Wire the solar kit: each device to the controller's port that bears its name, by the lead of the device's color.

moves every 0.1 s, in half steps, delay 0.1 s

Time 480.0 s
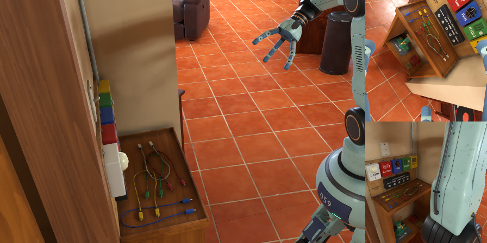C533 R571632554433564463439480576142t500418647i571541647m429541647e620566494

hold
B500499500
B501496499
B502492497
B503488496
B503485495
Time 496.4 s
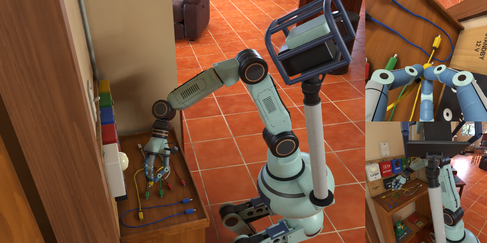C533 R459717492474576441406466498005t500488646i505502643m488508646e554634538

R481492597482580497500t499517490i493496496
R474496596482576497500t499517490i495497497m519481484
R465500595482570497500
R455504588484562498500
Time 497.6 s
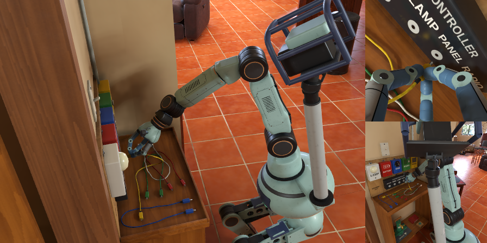C533 R436720531430567473450482585005t500488646i504502644m488508646e554634541

Rt499514492
Rt499514492
R498500499t499514492
R495498497t499514492
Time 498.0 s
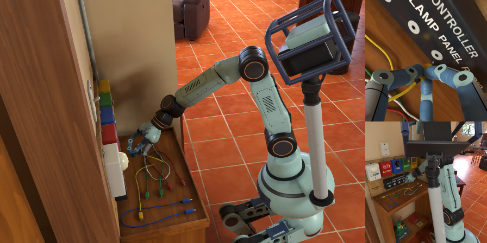C533 R436720531430566473450482585005t500488646i506503644m488508646e554634541

R492498497501498498500t499514492
R491498496500496497500t499514492
R491496496500496497500t499514492
R491498496t499514492
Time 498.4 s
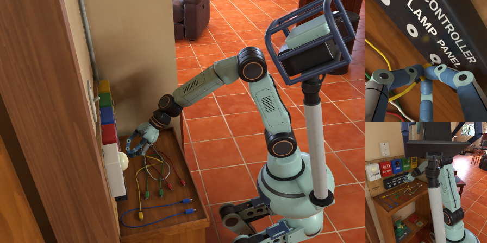C533 R434719530432567472448483584005t500488646i506503644m488508646e553634541

R491500496t499514492
R491500499t499514492
R493500500t499514492
R491500499t499513493
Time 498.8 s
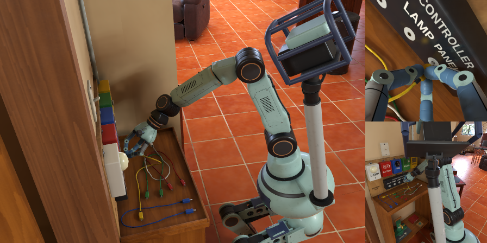C533 R433719530432568471448483584005t500488646i506503644m488508646e551635541

R492500497t499515492i498499500m516483487
R494500498t498517491i497498499m518482485
Rt498518489i495497497m520481483
Rt498518490i495497498m519481485
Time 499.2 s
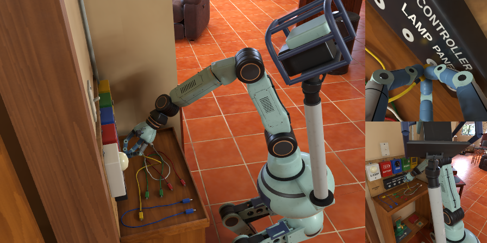C533 R432719529432568471448483584005t500488646i505502644m488507646e551635541

Rt498518490i496498498
Rt498522486i493496495m523479479
R494504498t498524484i490494493m526477476
R492504497t498525483m526477475
R490506498t498523485i490494494m525477477
R488508496t498523485
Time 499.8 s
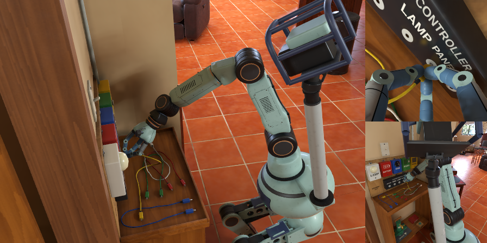C533 R432719529432568471448483584004t500489645i505502644m488507645e550636541

R486508495t498523486
R486510495t498523485i491495495
R486510495t498523485i492495495
R492508497t498518489i494496496m521485484
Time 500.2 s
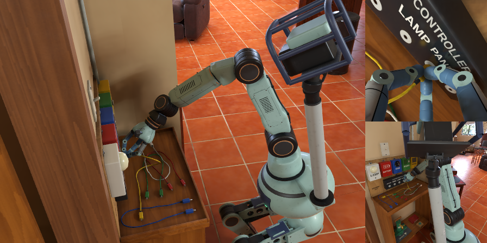C533 R431719529432567471448483584005t500488645i505502644m488507645e549636541

R498504499t500506497i498499499m507493496
R504500501t500499500i501500500m499500500
R506500502t500498500i501501500m498500500
R507500500499500502500
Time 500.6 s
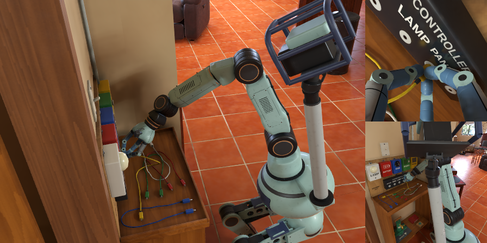C533 R431719529432568471448483584006t500487646i505502644m488509646e550636541

R512500501499502509500
R515500503496504517500
R517502504495504521500
R517502504495504521500t500501500
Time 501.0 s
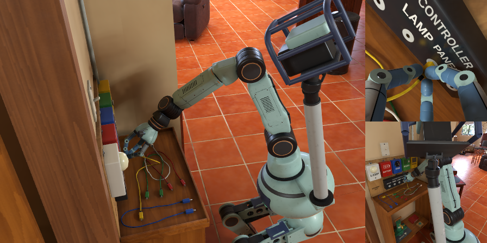C533 R433719529427563471450481585009t500486645i506503644m486509646e552635541

R517502504495506521500t500499500i505503501m501499500
R515500503496506519500t500498501i506504502m500499500
R508500503498504513500i506504502m500500501
hold
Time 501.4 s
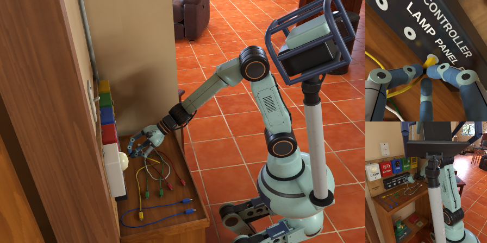C533 R436719530418550472457477587012t500485646i510505645m487508646e555634541

hold
Rt500499500i502501501
Ri501501501
R502500501t500503499i496498499m505497498
R504500501t500506498i493496497m508495496
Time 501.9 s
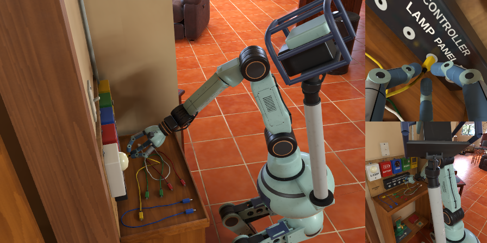C533 R436719531416548473458476587016t500484646i514508646m486508647e555634541

R509500501t500503499i496498498m504497498
R515498503t500496501i504502501m496502501
R531488512506496502500t500492502i509505503m491505503
R543478518517488504500t500493501i508504502m491505502
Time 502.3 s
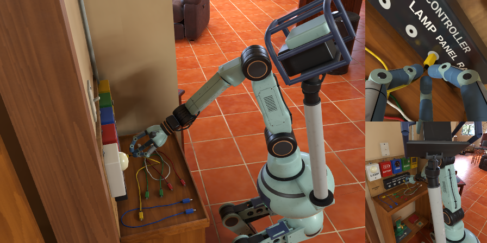C533 R439719531416548473458475587011t500485646i512507645m489506645e557633541

R545476527541472507500
R535478534563456508500t500498500i502501500
R521482537574448506500
R511486537578448504500
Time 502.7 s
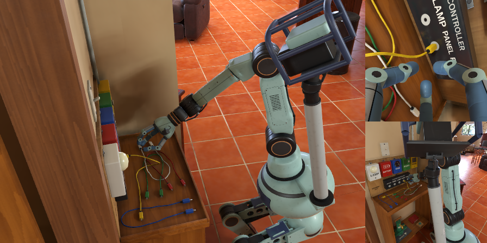C533 R448714537421554471441446561025t500479646i518510647m482510646e566630540

R502492536578450501500
R496494534576450500500
R491496533578448501500
R489498529579446499500
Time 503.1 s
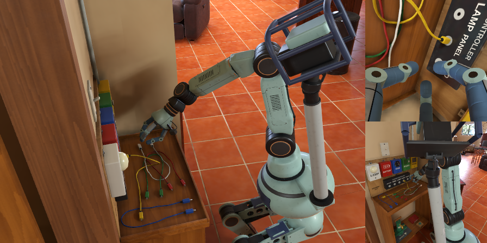C533 R448712545430568478431428497025t500479646i518510647m482510646e567630540

R488500528577446498500
R486500527574446496500
R486502527575444491500
R486504527572446487500
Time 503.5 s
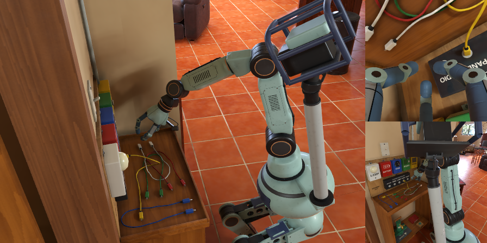C533 R446712552438578493445450434025t500479646i518510647m482510646e564631540

R485508528573444483500
R486510527572446477500
R485516524571448469500
R484522523571452465500
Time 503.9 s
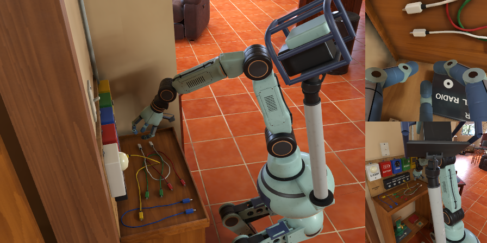C533 R443714558449585513476501403025t500479646i518510647m482510646e558633541

R485528521572456460500
R487534518571462455500
R488544516560474457500
R489552512547484465500
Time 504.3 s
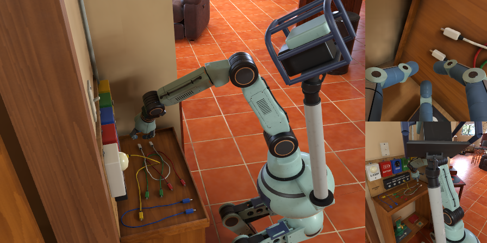C533 R441721563468583545515551415025t500479646i518510647m482510646e545638539

R494554508529492476500
R498544503511498488500
R500526503
R500510500
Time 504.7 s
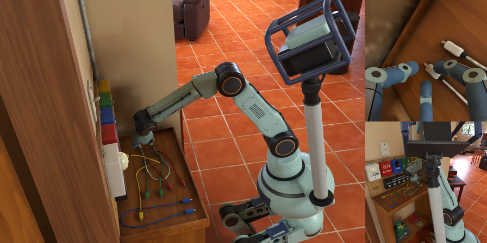C533 R440730565478579558528562426025t500479646i518510647m482510646e533646537

hold
hold
R497506498
R493514495500498497500
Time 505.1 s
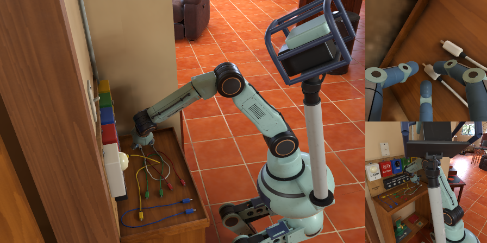C533 R440732565478579558528562426025t500479646i518510647m482510646e532646537

R493518495
R497518498500500500500
R500516500
R500512500
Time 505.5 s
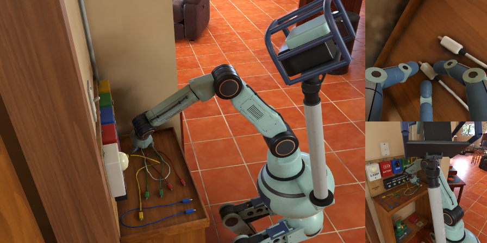C533 R439736564478579557529561426025t500479646i518510647m482510646e530648536

R500506500
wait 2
R500504500t500505500i496499500m504499500
hold
R500506500t500505500i496499500
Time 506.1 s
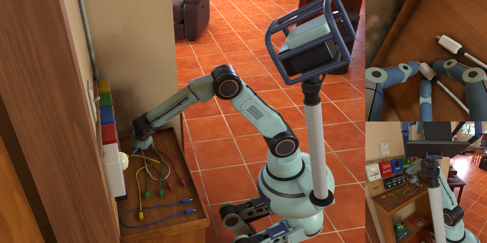C533 R439736564478579557529561426024t500479646i518509646m482509646e530648536

Rt500505500i496499500m503499501
Rt500505500i496499501m503500501
R502504501t500505500i499501501m501501501
Rt500505500i501502500m499503500
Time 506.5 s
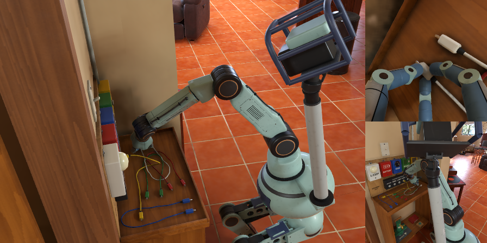C533 R439737564478579557529561426012t500487647i513506646m487506646e530649536

R500506500t500502499i496499498m505500498
Rt500504497i491497496m509497496
hold
Rt500505497i492497497
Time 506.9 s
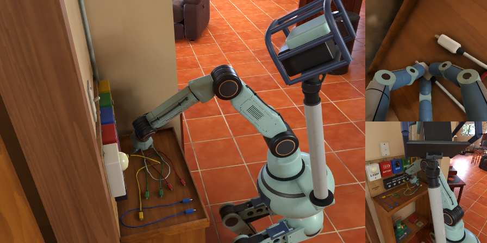C533 R439737564478579558528562427009t500489646i512505646m487505646e530649536

R502504501t500506497i492497496
Rt500507497i490496496m510497496
R502502501i489496495m511496495
R500492500t500508496i488495494m512496494
R499480502i487495493m513495493
R499466502i485494492m515494492
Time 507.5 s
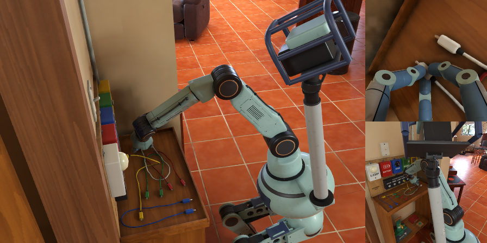C533 R439736564478579558529562427007t500492645i512505646m488505646e530648536

R500460500t500505498i484494491m516494492
R500472500m516494491
Ri483495491
R500500500m517495491
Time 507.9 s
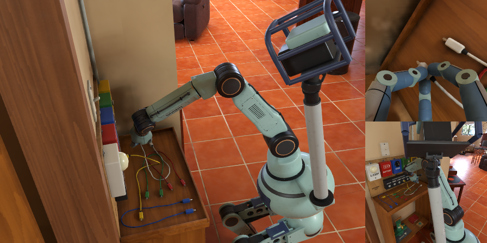C533 R439730564478579557529561426005t500494644i512504646m488505646e532647536

Rt500504498
R501496498499500502500t500506497i480493489m519494489
R501474496498498506500t500508495i477492485m522492486
R505448489500492510500m523492486
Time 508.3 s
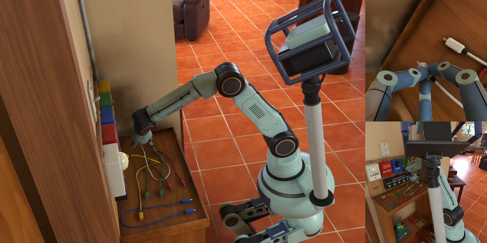C533 R439729564477579557528561426005t500494644i511504646m488505646e532646536

R517434465509468511500i477492485m523492485
R527430441516440512500i476492485m524492485
R533448423523422506500
R536470415528412502500
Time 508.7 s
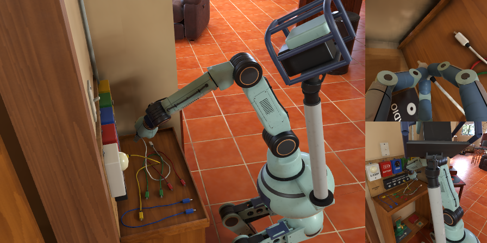C533 R442715555454572552543570443004t500495643i511504646m488505646e547638537

R536490408534408500500t500506497i476493485m524493485
R533500408538410498500
R520510402541414494500i475493484
R506518401539420493500m525493485
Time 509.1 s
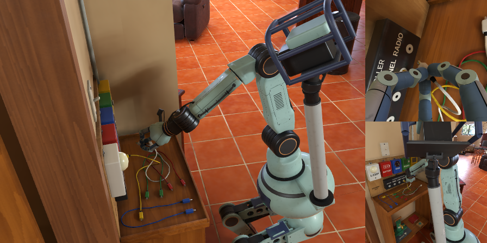C533 R448712534426561529564577501004t500495643i511504646m488505646e565631539

R481526416531436495500i476494485
R461530438522454496500t500505497
R454530461511474498500m524494485
R461522480503490500500
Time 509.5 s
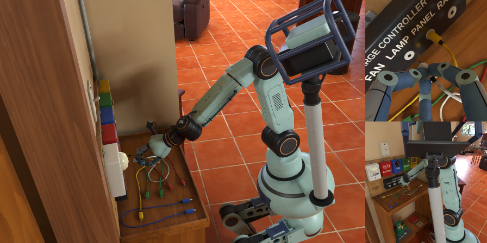C533 R443718517420560510557569544004t500495643i511505646m488505646e562632538

R476510493t500504498
Ri475495484
Rm525494485
hold
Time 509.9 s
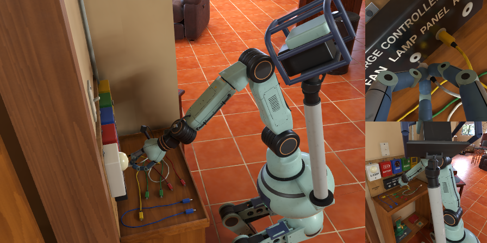C533 R439720515420560508556569545004t500495643i511505646m488505646e556633536

Rt500503498
R498500499t500503499
R494500498500502500500
R490500498501504498500t500503499
R490500498i474495484
R492500497t500502499
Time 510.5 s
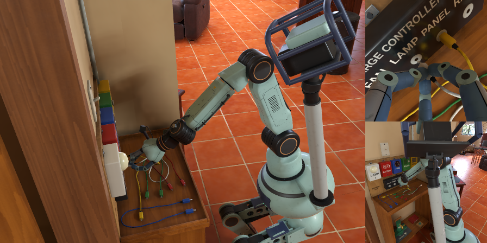C533 R438720515421560509557569545004t500495644i511505646m488505646e555634536

R492500497
R491500499m525494484
R491500499
R491500499t500501499m526494484
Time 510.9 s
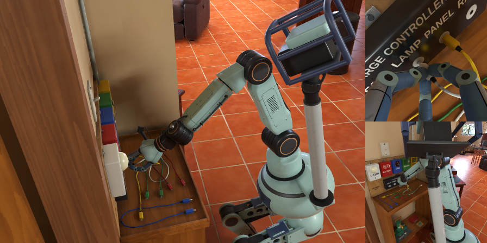C533 R437720515421560510558569545004t500495644i511505646m488505646e554635535

Rt500501500i474495483
Rm526494484
Rt500500501
hold
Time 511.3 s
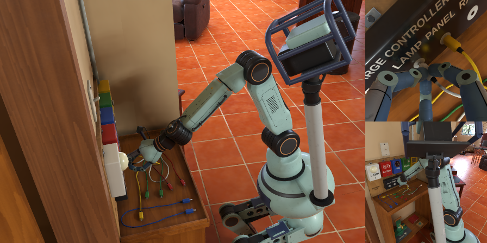C533 R436720515421560510558568545004t500495643i511506646m488506646e553635535

Rt500502498i469491477m531490477
R493502500t500505497i466489474m534488474
R491504499m532490476
R491504499i468491476m532490477
R488506499
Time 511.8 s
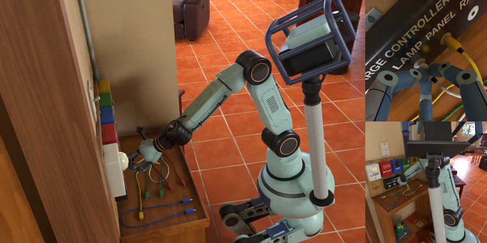C533 R436720515421560510558569545003t500495643i511505645m489506645e553635535

R486506500t500504498i467491476
R486506500
Rt500503499
Rt500502499i476489483m526492483
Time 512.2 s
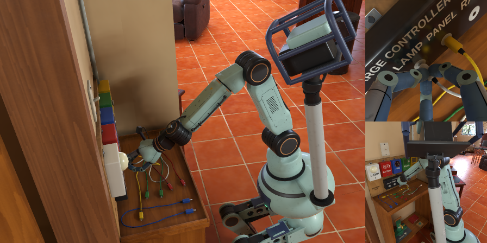C533 R435720514421560510557569545004t500496643i511506646m489507645e552635535

R493504500t500501500i490497496m510497496
R498500499t500499500i501500500m499500500
R500500500t500497500i502502500m498501500
R502500501499500502500
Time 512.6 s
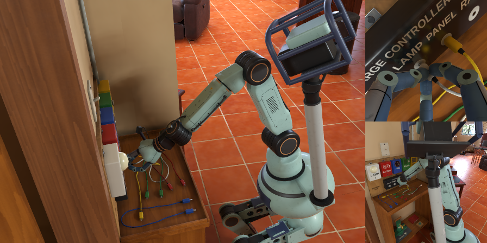C533 R435720515421560510557569545005t500496643i512506646m488507646e553635535

R509500504498496510500
R518502505496492519500
R523502506495490524500
R521502505495488524500t500497501i499500500
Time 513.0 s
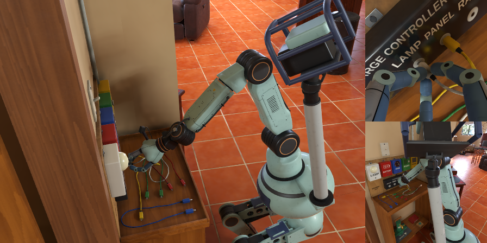C533 R437720515416554507551573545010t500493643i514508646m486508646e555634536

R513500499497492515500t500494502
R505500496497496505500t500493503i500500501m500500501
hold
R499500502500500500500t500497502
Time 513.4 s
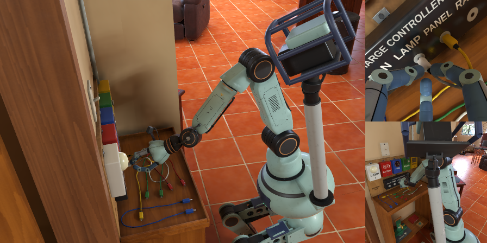C533 R440720515410544500540580546013t500488645i513508646m486508646e557633537

Rt500498501i501500500
hold
Rt500505500i495497500m504498500
R499502502t500505500i495497500
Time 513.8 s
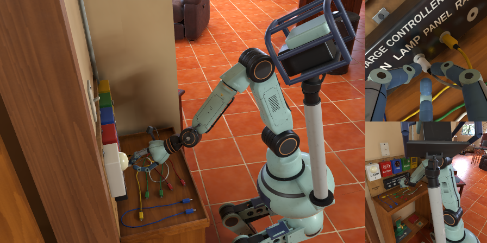C533 R440720515410544500540580546016t500484647i514508647m486508647e557633537

R498504503t500505500i495497500m504497500
R498504503t500505500i495497500m505497500
R496502502t500505500i495497500
R496500499t500505500i500500499m505497500
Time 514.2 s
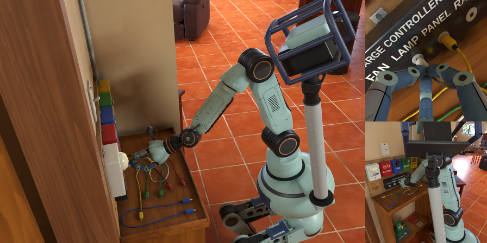C533 R440720516410544500540580546003t500492647i509504647m491505647e556634537

R492498497t500505500m501500499
R490496493t500506500
R489494492t500502499i497498499m503497498
R489494492t500505496i490494495m509492495
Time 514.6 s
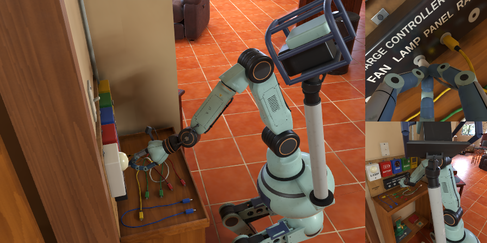C533 R439720515411545501540579546001t500497647i510506647m492507647e556634536

R487494491
R483496490i490493495
R481498492
hold
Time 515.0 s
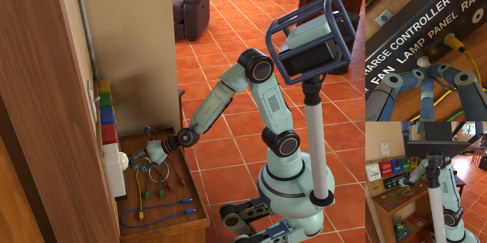C533 R438719514411545501541579546001t500497646i510507647m492507648e555634536

hold
R494498498t500503498
R502500501500500500500t500500499i493495496m507493496
R510500502t500491501i501499498m499498498
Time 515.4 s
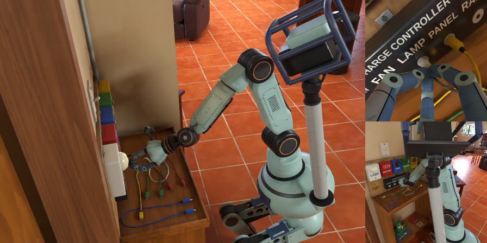C533 R438719514411545501541579546001t500497646i509506647m492507648e555634536

R518496503499502502500t500491501i502501500m497500499
R532488503492508501500t500485501i509505501m490505500
R547478503481516499500
R549476500457532494500t500493500i506504500
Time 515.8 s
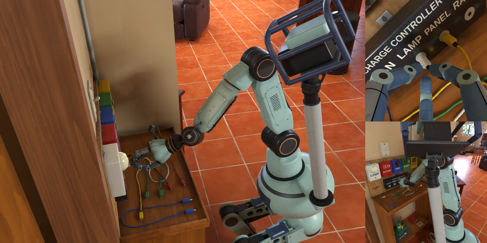C533 R443717515411545503542581540016t500483647i513508647m487508646e559633537

R542478493437550492500m497502500
R530482485425556489500
R522486479422554486500i501500500
R516490474421554484500
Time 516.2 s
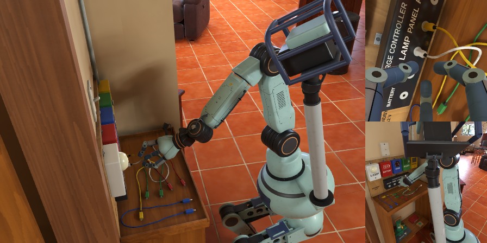C533 R452713513416554510552584482025t500479647i517510647m482510647e567630540

R510494473422554482500
R504496473421556481500
R500496476423554480500
R497498473422556479500
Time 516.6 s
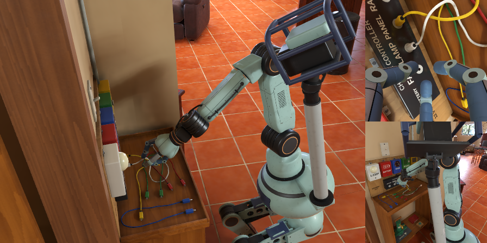C533 R454712507427569505540548422025t500479647i518510647m482510647e568630541

R497500473425558479500
R496504475428560474500
R496508475430562468500
R496510475433562463500
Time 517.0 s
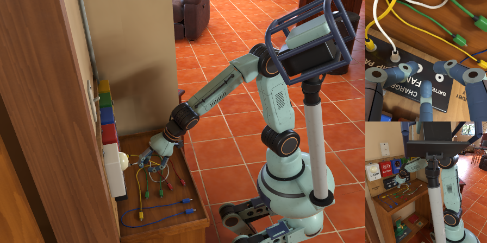C533 R453712501440580493503493400025t500479647i518510647m482510647e565631540

R496514478437558458500
R495518479439556452500
R494522481442552444500
R494528484443546438500
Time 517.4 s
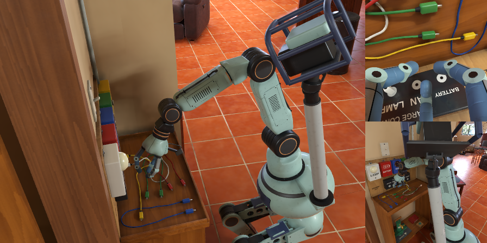C533 R453716496462589475453458422025t500479647i518510647m482510647e557633537

R494534488446538435500
R494542491452528439500
R494548491461518451500
R497550493480508469500
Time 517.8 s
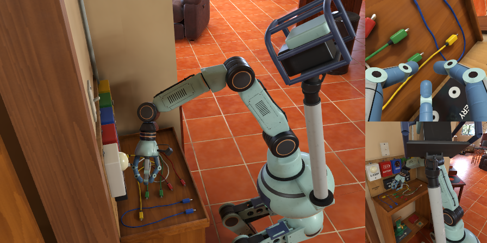C533 R453724493493585447418465455025t500479647i518510647m482510647e541641536

R500546497494500484500
R501530498
hold
hold
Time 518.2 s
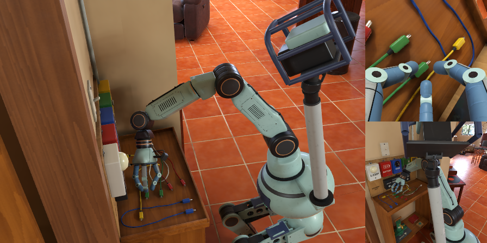C533 R452731492501582443414472457025t500479647i518510647m482510647e531647536

hold
R498508499
R497516498
R498520499
